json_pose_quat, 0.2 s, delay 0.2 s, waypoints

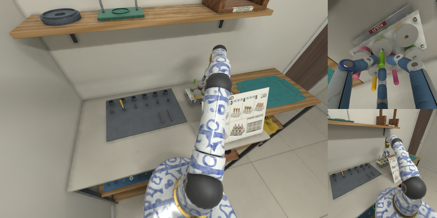R 645 -332 167, 13 -7 -99, 86 51 8, 20, tips 0 -18 146, 15 9 146, -17 10 146. Base. Head -14 50. Camera 15 133 763, 62 -15 -77, -23 -97 0
{"arm": {"position": [0.645, -0.332, 0.167], "rotation": [0.077, 0.497, 0.865, 0.002], "gripper": 0.020, "thumb": [0.000, -0.018, 0.146], "index": [0.015, 0.009, 0.146], "middle": [-0.017, 0.010, 0.146]}, "base": [0.000, 0.000, 0.000], "head": [-0.237, 0.878]}

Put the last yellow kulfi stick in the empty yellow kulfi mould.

{"arm": {"position": [0.648, -0.275, 0.196], "gripper": 0.037, "thumb": [0.000, -0.026, 0.146], "index": [0.023, 0.013, 0.146], "middle": [-0.024, 0.014, 0.146]}, "head": [-0.242, 0.872]}
